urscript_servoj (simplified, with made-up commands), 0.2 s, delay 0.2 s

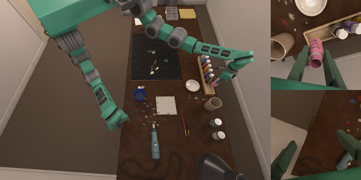R joints 5 -14 51 82 108 161 104, 440 -274 141, 3 0 -100, 2 100 0, 104. L joints 20 44 29 28 136 126 132, 615 456 156, 0 0 -100, -28 96 0, 34. Torso joints 394. Base. Camera 645 -264 948, -38 24 -89, 60 80 -4
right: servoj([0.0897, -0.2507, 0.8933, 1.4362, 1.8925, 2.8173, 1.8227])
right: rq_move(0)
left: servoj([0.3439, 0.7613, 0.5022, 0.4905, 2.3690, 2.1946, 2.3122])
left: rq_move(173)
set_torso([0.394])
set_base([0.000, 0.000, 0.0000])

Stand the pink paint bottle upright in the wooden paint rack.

right: servoj([0.0895, -0.2498, 0.8942, 1.4338, 1.8917, 2.8183, 1.8222])
left: servoj([0.3444, 0.7676, 0.4065, 0.5080, 2.4411, 2.0687, 2.3867])
left: rq_move(179)
set_base([0.000, 0.000, -0.0001])
